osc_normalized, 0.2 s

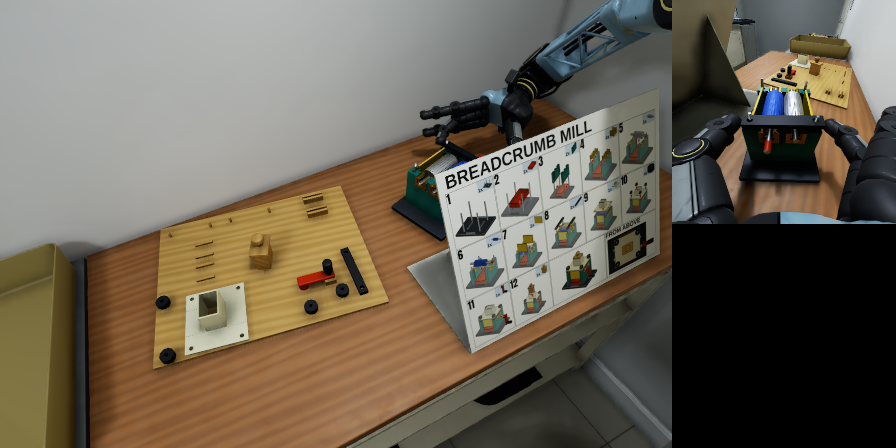R 714 -215 118, -24 93 -28, 97 25 1, 113, tips 0 -71 176, 30 124 158, 0 65 178, -30 125 157. Base. Camera 220 311 653, 62 -25 -74, -45 -89 -8

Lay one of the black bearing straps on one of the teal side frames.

[0.000, 0.000, 0.000, 0.000, 0.000, 0.000, -0.39, 0.000, -0.015, 0.012, 0.000, -0.018, 0.017, 0.000, -0.073, 0.006, 0.000, -0.014, 0.018, 0.000, 0.000, 0.000]
